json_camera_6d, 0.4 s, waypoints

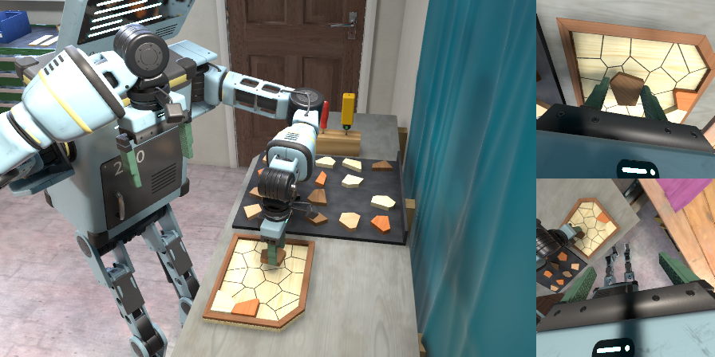R -190 -25 826, 3 83 55, -63 44 -64, 110. L 22 186 1167, 1 83 55, -31 53 -79, 55. Base. Camera 877, -3 -83 -55
{"right": {"position": [-0.190, -0.025, 0.826], "rotation": [0.775, 0.332, -0.538, -0.631, 0.444, -0.635], "gripper": 0.110}, "left": {"position": [0.022, 0.186, 1.167], "rotation": [0.950, 0.163, -0.268, -0.313, 0.531, -0.788], "gripper": 0.055}, "base": [0.000, 0.000, 0.000]}

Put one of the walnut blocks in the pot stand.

{"right": {"position": [-0.191, -0.025, 0.826], "rotation": [0.775, 0.331, -0.538, -0.631, 0.445, -0.635], "gripper": 0.110}, "left": {"position": [-0.042, 0.230, 1.107], "rotation": [0.976, -0.131, 0.176, 0.219, 0.536, -0.815], "gripper": 0.050}, "base": [0.000, 0.000, 0.000]}
